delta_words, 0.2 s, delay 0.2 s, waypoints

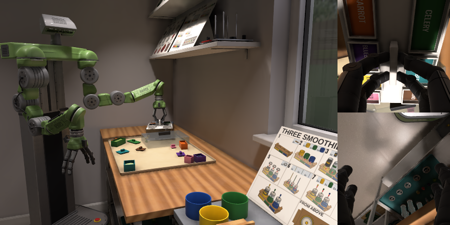R -430 443 1176, 0 100 0, 46 0 89, 126, tips 18 -74 147, 18 74 147, -18 74 147, -18 -74 147. L -70 360 1858, 2 100 -4, 100 -2 2, 6, tips 19 10 146, 18 -11 146, -18 -12 145, -18 10 146. Base. Camera 480, 0 16 99, 100 1 0

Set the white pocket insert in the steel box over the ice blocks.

R away 1 tipaway 0 L down 3 away 92 tipnear 1 ccw 1 close 6t500481490i500528484m500527485r500471483 B500500500
